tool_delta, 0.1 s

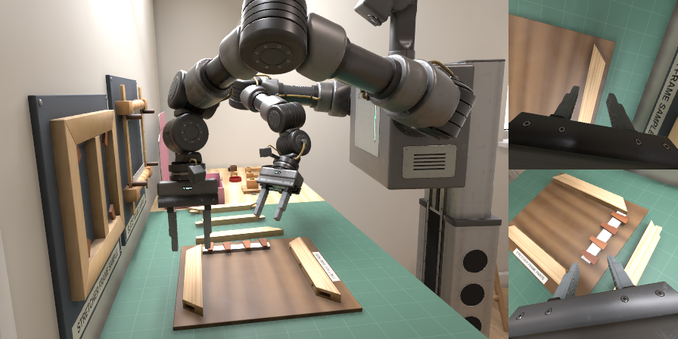R 26 305 972, -37 77 -53, -82 -1 57, 50. L -128 281 721, 3 98 -18, -99 0 -14, 50. Base. Camera 388, 0 19 98, 100 3 0

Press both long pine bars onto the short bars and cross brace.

R520463511513500487500 L474501499500500500500 B500500500
